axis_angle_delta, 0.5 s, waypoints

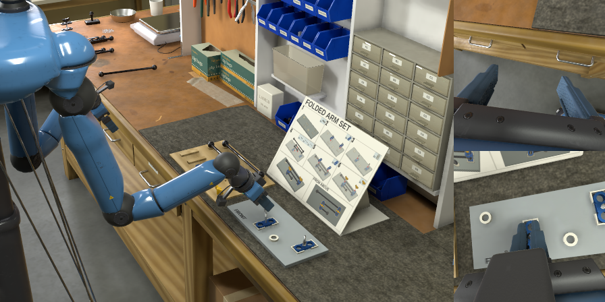R 585 -365 87, 62 -5 -79, -8 -100 0, 9. L 419 402 101, 51 29 -81, 0 -94 -33, 94. Base. Camera -434 -1686 1192, 48 73 -48, 83 -55 0

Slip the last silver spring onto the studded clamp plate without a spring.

right position: 0.2 0.1 -0.8; rotation: -0.50 -0.01 -0.87 0.1; gripper: 0.0
left position: 0.0 0.0 0.0
base: 0.0 0.0 0.0
